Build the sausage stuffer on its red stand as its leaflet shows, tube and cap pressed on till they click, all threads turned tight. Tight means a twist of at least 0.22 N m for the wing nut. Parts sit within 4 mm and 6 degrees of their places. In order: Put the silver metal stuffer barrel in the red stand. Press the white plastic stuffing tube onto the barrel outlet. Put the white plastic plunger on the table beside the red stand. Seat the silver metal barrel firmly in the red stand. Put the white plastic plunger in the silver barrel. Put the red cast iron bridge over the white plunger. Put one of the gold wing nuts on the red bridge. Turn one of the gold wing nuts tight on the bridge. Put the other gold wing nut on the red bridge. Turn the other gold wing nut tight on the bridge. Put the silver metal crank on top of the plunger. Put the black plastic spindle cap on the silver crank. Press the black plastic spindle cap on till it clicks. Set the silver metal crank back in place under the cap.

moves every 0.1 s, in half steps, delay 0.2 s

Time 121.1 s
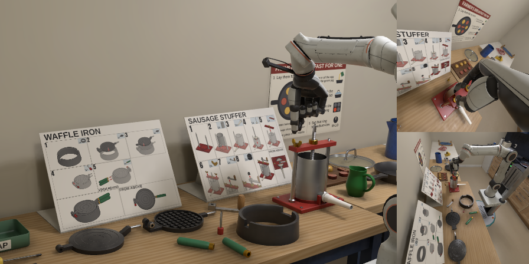C514 R586604712493600498540505592012t521544676i522592677m509562605r486557593l470556584e637541592

R512528564507456519500i500496499r500500499
R514528559506458517500t501512497i501488497m500500498r500500497l500500499
R514528552504460518500t500501500i500498500m500501500r500500499l500500501
R513530549504462518500t500501500i500499500m499500500l500500501
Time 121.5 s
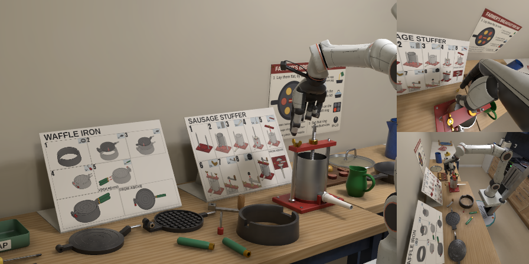C514 R587611728483598492503509600008t521546677i522590678m509561605r486557594l470556584e636542601

R514536546503462516500t499494501i499503501m500500501r500500501
R516540545503460516500
R516546547502456518500i500501501m500500501
R518550547500454519500m499500500
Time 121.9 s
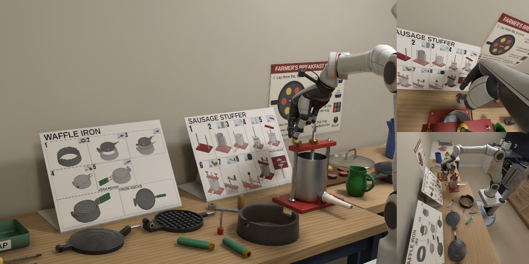C514 R589618738477596486472507596003t521549676i522586678m509562605r486557593l469556585e637545614

R521558543500454519500m499500500
R522564539501454521500m501500500
R521568531500454519500m501500500
R521574524500456517500
